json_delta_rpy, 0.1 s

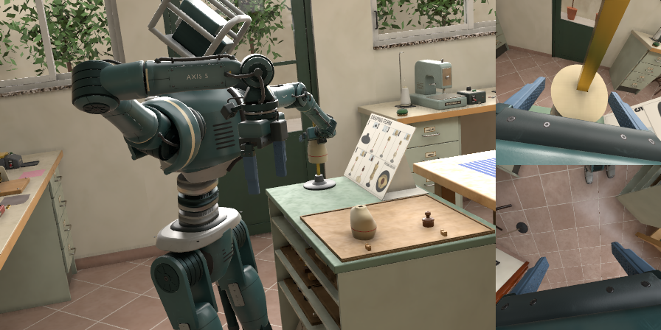R 392 -344 416, 0 0 -100, 0 100 0, 110. L -43 942 210, -58 73 -37, 78 62 0, 110. Base. Camera 903 -1312 714, -48 84 -24, 88 47 -11

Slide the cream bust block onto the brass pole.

{"left": {"position": {"x": 1.4, "y": -2.9, "z": 0.5}}}
